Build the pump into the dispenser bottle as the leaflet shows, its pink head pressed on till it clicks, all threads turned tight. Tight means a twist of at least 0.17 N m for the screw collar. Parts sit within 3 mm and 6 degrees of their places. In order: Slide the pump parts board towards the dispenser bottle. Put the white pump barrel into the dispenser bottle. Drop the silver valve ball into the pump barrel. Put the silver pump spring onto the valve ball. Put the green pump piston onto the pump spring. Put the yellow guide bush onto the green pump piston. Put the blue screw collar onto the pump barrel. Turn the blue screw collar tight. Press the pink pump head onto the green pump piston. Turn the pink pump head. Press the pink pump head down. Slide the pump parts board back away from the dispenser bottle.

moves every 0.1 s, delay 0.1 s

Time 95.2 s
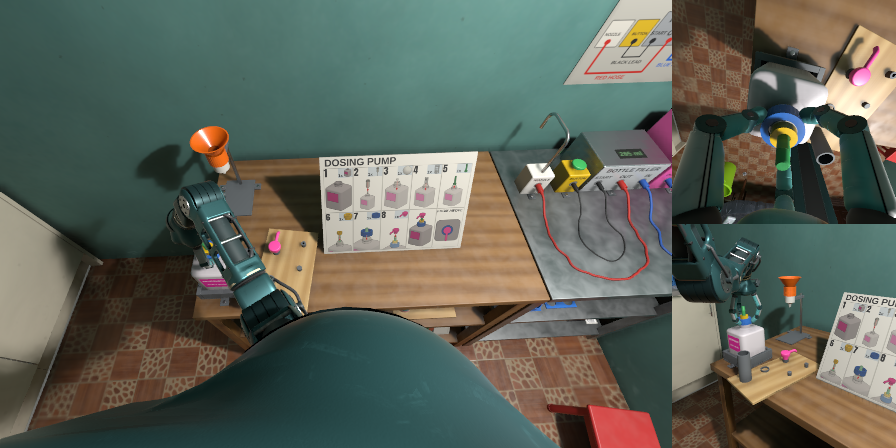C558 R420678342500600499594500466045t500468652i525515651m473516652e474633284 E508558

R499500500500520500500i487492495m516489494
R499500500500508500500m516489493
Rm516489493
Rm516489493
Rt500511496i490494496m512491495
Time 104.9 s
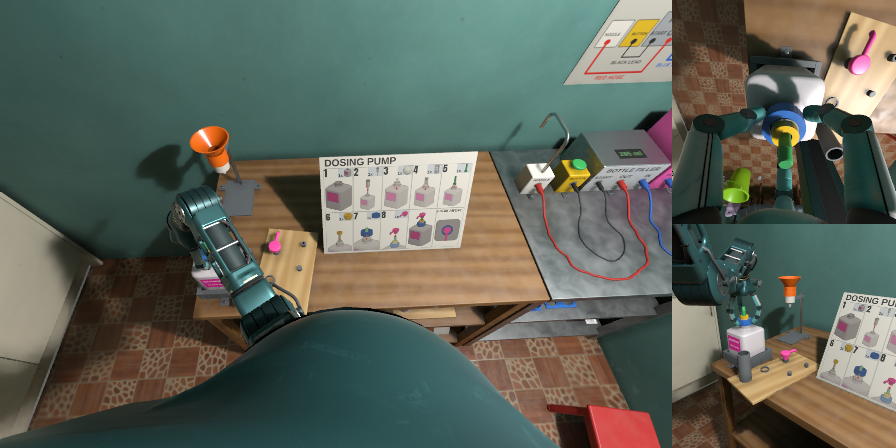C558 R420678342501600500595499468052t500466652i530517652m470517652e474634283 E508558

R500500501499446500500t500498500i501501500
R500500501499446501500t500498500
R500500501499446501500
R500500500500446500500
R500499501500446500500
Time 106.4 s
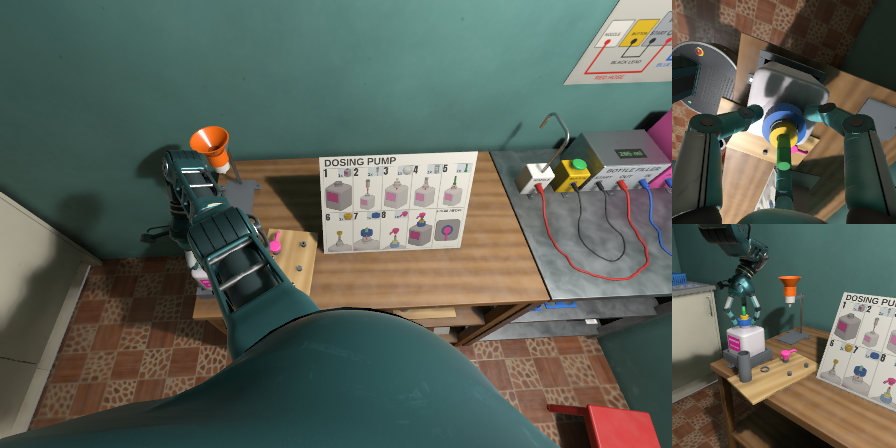C558 R420678342500600500516500599054t500464652i531518652m470517652e459604307 E508558

R500500501501507500500t500504500i496498500m504497500
R500500500500520500500t500499500i496498500m501500500
R501501500500534500500t500502499i497498499m504498499
R501501500500546500500t500508498i492495497m510494496
R500501500500551500500t500513496i486492494m516491493
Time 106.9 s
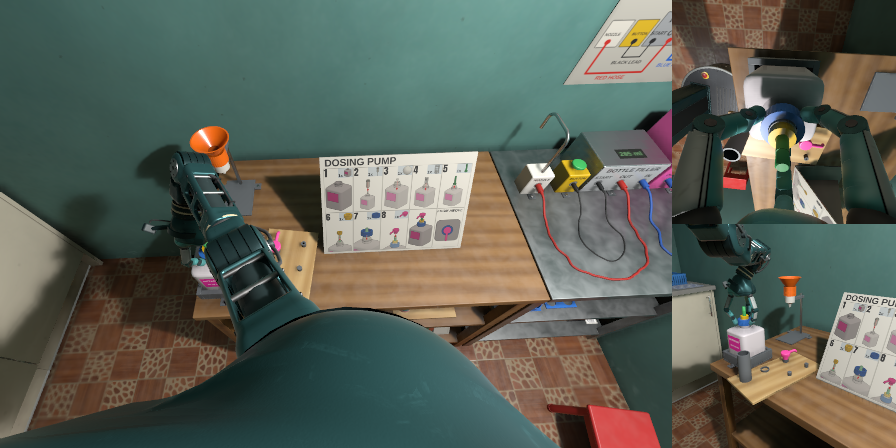C558 R420678342501600500549499587047t500467652i527515652m472516653e463611303 E508558

R500500500500554501500t500514496i485491494m517490493
R500500499500554501500
R500500499500554500500
R500500500500554500500
R500500500500554500500m516491494
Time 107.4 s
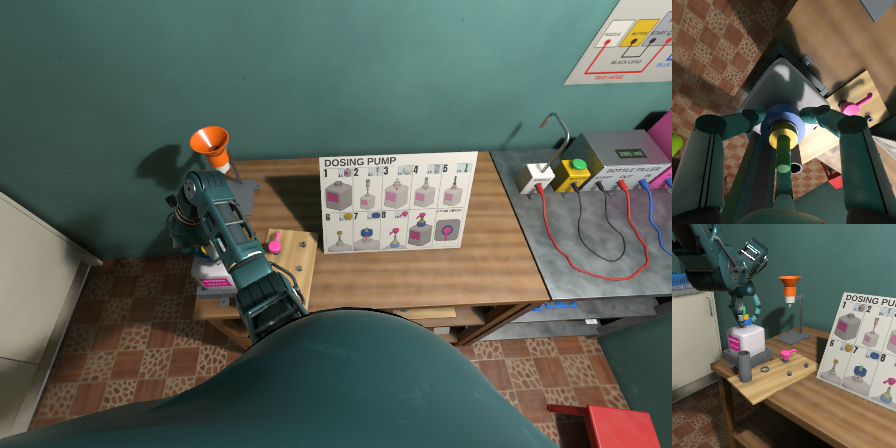C558 R420679342501600499599499512045t500468652i526515652m474515652e472628291 E508558

R500500499501553500500
R499500499501545500500
R499500499501535500500
R499500500500520500500
R500500500500508500500
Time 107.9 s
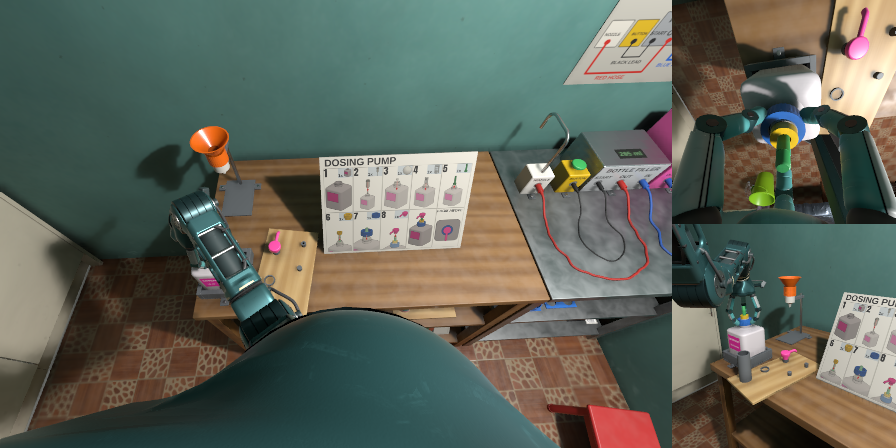C558 R420679342500600500579500439045t500468652i526515652m474515652e473634281 E508558

hold
hold
R499499499500499500500t500510497i489494496m512493496
R499499498500498500500t500503499i496498499m504498499
R499499499500496500500t500499500i501500500m499500500
R500499499500493500500t500499500i501501500
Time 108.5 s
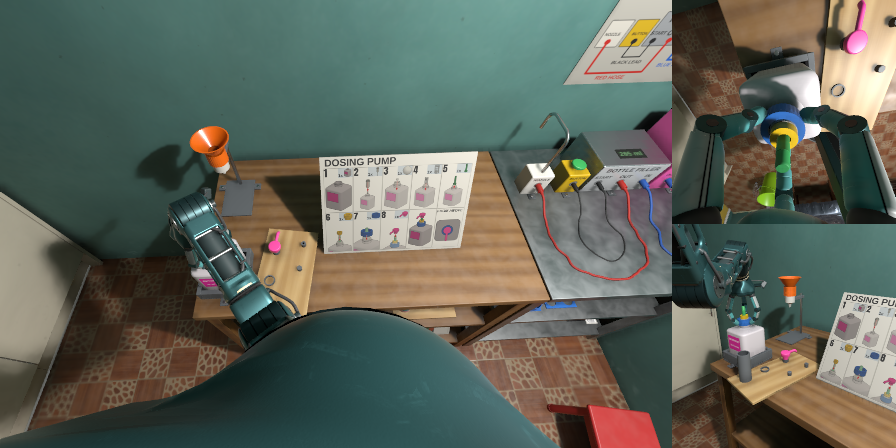C558 R420678342500600500578500437045t500468652i526515652m473516652e473635280 E508558

R501500500500480500500t500498500i501501500m499501500
R501500500500465500500t500498500i501501500m498501500
R500500500500454500500t500497500i502501500m497502500
R499500500500448500500
R500500501499445500500t500499500
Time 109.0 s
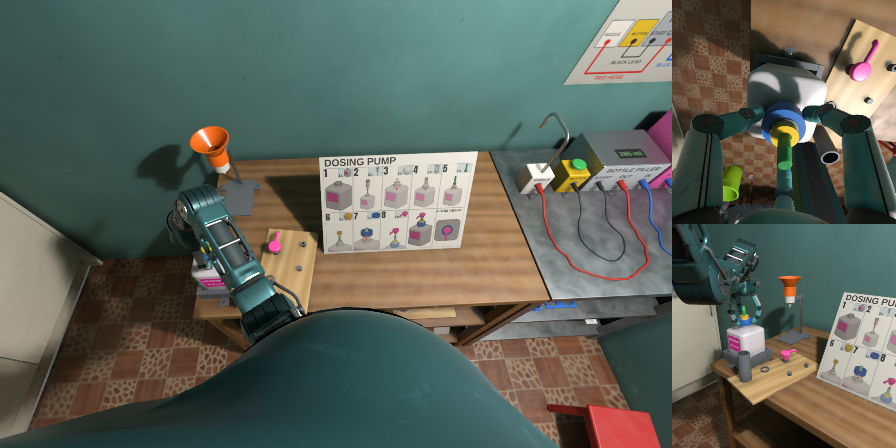C558 R420678342501600500597499477052t500464653i529517652m471517652e473633284 E508558

R500500501499445500500
R500499501500445501500
R500500501500445501500i501501500
R500499501499445500500m499500500
R499499500499447500500
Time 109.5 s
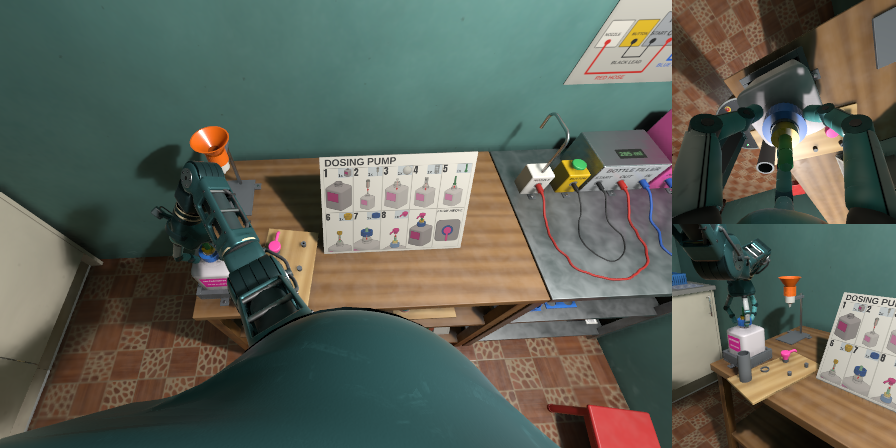C558 R420679342500600501574500567055t500463653i530517652m469518652e468621297 E508558

R499499500500454500500
R500500499500464500500
R500500499500479500500
Ri501500500
hold
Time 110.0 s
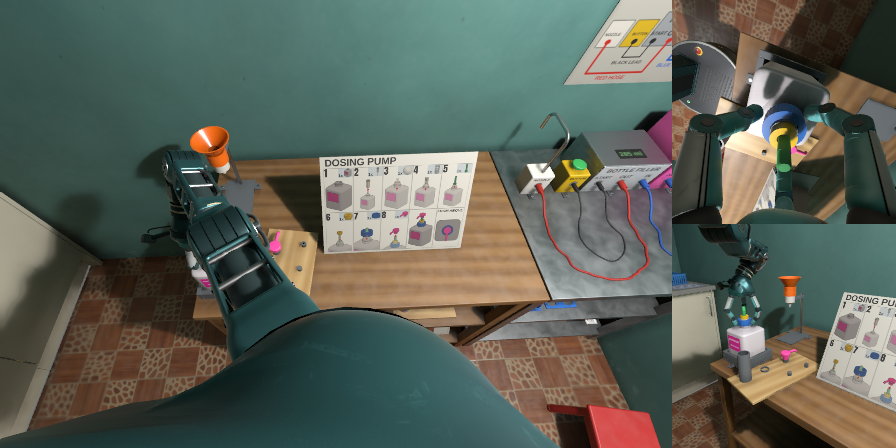C558 R420678342500600500513500599056t500463653i531518652m469518652e458603307 E508558

hold
R501500500500501499500t500503500i498499500m502499500
R501500500500502499500t500505500i496498500m504498500
R501500500500504499500t500505500m504498500
R500500500500507500500t500505500i496498500m504498500
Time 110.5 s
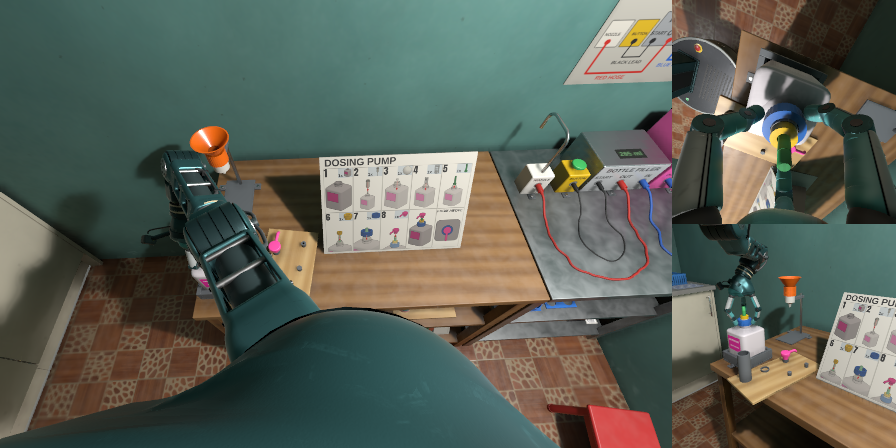C558 R420678342500600500513500599052t500466653i530517652m470517652e458602307 E508558

R500500501500520500500t500505500i496498500m504498500
R500500501500535500500t500503499i497498499m503498499
R501501500500547500500t500507497i491495497m510494496
R501501500500552501500t500512495i485491494m516491493
R501500500500555501500t500514495i483491493m517490493
